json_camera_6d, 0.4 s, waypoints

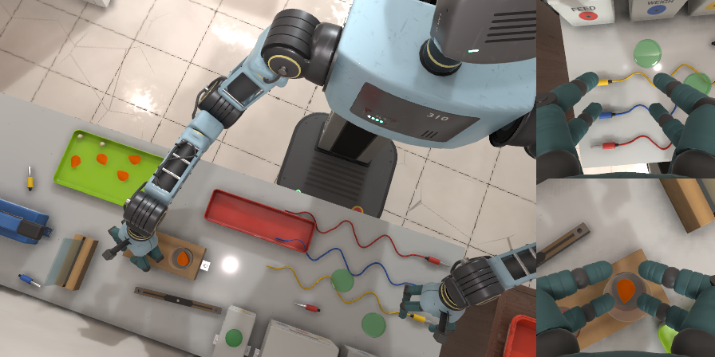R -324 177 1048, -35 49 79, -69 -71 13, 21, tips 19 -18 109, 19 18 109, -19 18 109, -19 -18 109. L 334 297 954, -17 52 84, -91 -40 7, 53, tips 18 35 131, 19 -34 131, -19 -34 131, -19 35 131. Base. Camera 1136, 1 -20 -98
{"right": {"position": [-0.324, 0.177, 1.048], "rotation": [-0.630, 0.502, -0.592, -0.691, -0.711, 0.133], "gripper": 0.021, "thumb": [0.019, -0.018, 0.109], "index": [0.019, 0.018, 0.109], "middle": [-0.019, 0.018, 0.109], "ring": [-0.019, -0.018, 0.109]}, "left": {"position": [0.334, 0.297, 0.954], "rotation": [-0.372, 0.756, -0.539, -0.913, -0.403, 0.066], "gripper": 0.053, "thumb": [0.018, 0.035, 0.131], "index": [0.019, -0.034, 0.131], "middle": [-0.019, -0.034, 0.131], "ring": [-0.019, 0.035, 0.131]}, "base": [0.000, 0.000, 0.000]}

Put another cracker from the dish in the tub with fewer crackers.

{"right": {"position": [-0.337, 0.138, 1.029], "rotation": [-0.754, 0.342, -0.561, -0.507, -0.847, 0.164], "gripper": 0.025, "thumb": [0.019, -0.020, 0.109], "index": [0.019, 0.020, 0.109], "middle": [-0.019, 0.020, 0.109], "ring": [-0.019, -0.020, 0.109]}, "left": {"position": [0.334, 0.297, 0.954], "rotation": [-0.372, 0.756, -0.539, -0.913, -0.403, 0.065], "gripper": 0.053, "thumb": [0.018, 0.035, 0.131], "index": [0.019, -0.035, 0.131], "middle": [-0.019, -0.034, 0.131], "ring": [-0.019, 0.035, 0.131]}, "base": [0.000, 0.000, 0.000]}
